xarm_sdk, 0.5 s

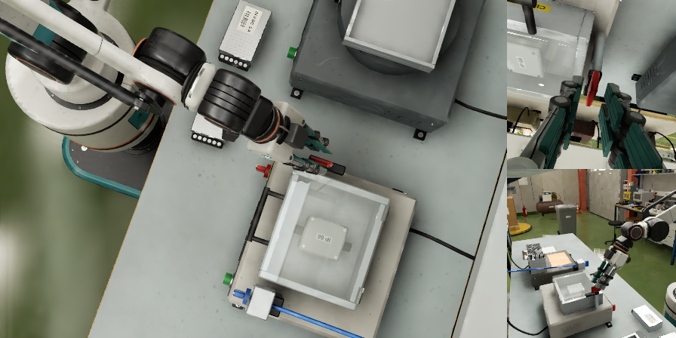R 564 -53 250, 59 0 -81, 0 100 0, 27. Camera 516 -219 1216, -5 11 -99, 94 33 -1
arm.set_servo_cartesian([563.9, -53.0, 250.4, 179.9, 35.9, 179.8])
arm.set_gripper_position(194)

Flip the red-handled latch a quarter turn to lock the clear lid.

arm.set_servo_cartesian([572.9, -52.9, 237.9, 180.0, 35.8, 179.9])
